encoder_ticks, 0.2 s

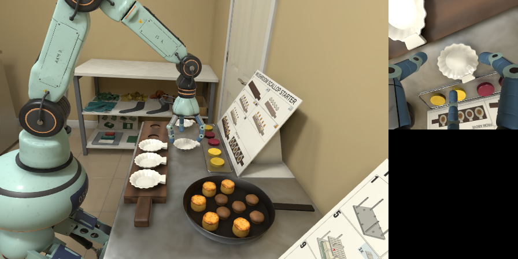R joints -12 7 112 -3 51 -28, 393 83 62, 0 0 -100, 75 66 0, 95, tips 0 -56 147, 48 28 147, -48 28 147. Torso joints 172. Base. Camera 385 -740 466, 5 91 -42, 100 -2 7
1912,2123,3322,2012,2627,1734,95,0,-56,147,48,28,147,-48,28,147,172,0,0,2048

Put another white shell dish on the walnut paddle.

1900,2135,3313,2009,2624,1805,96,0,-56,147,48,28,147,-48,28,147,172,0,0,2048
